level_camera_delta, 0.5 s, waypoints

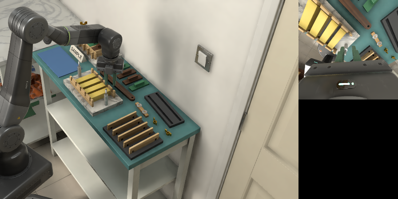R -94 1099 1338, 0 100 1, 100 0 -9, 24. Base. Camera 1234, 5 66 75, 100 -7 0

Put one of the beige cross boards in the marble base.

R544528406499565500500 B500500500
